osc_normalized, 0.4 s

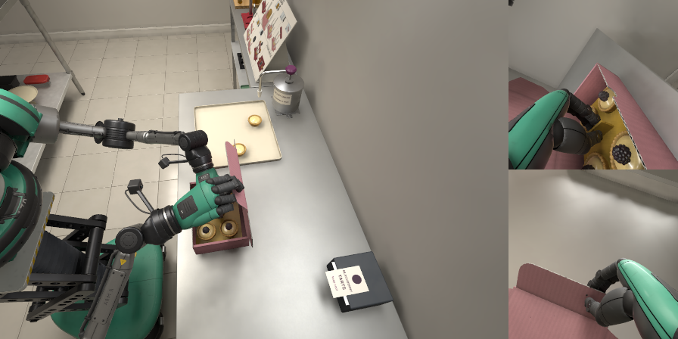R 620 -58 246, 79 37 -49, 53 -1 85, 0, tips 16 43 122, 24 56 125, 6 55 123, -10 42 56, -22 42 51. L 568 -7 38, 28 -21 -94, 1 98 -21, 0, tips 15 -40 124, 24 -52 126, 6 -54 125, -10 -43 56, -22 -42 51. Base. Camera 602 -353 740, 12 56 -82, 99 -16 3

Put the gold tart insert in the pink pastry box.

[-0.071, 0.005, -0.114, 0.000, 0.000, 0.000, 1.00, 0.007, -0.065, 0.027, 0.013, 0.066, 0.024, 0.003, 0.025, 0.010, 0.003, -0.001, -0.004, 0.000, 0.000, 0.000, 0.000, 0.000, 0.000, 0.000, 0.000, 0.000, 1.00, 0.000, 0.000, 0.000, 0.000, 0.000, 0.000, 0.000, 0.000, 0.000, 0.000, 0.000, 0.000, 0.000, 0.000, 0.000, 0.000, 0.000, 0.000]
